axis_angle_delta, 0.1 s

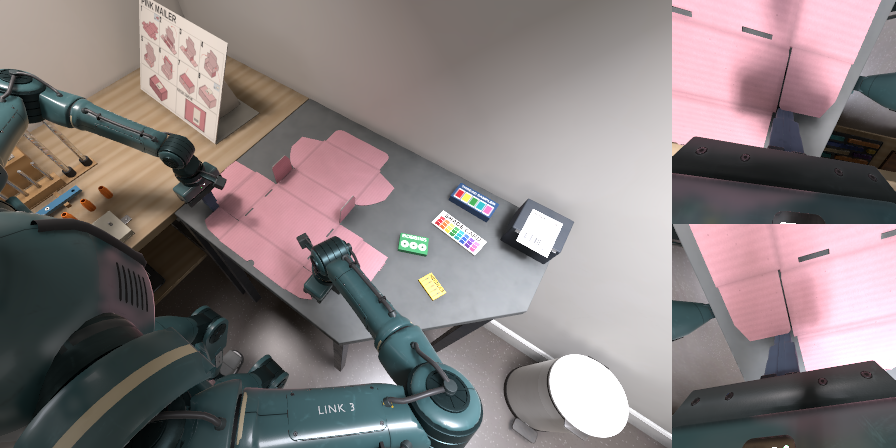R 371 -191 834, 0 9 -100, 100 -1 0, 0. L 375 204 836, 1 -10 -100, -100 0 -1, 0. Base. Camera 176 -366 1594, 40 30 -87, 59 -81 0

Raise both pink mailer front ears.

right position: 0.0 0.7 0.9; rotation: 0.88 -0.22 0.41 0.5; gripper: 0.0
left position: 0.0 -0.7 0.9; rotation: -0.94 -0.12 -0.31 0.4
base: 0.0 0.0 0.0
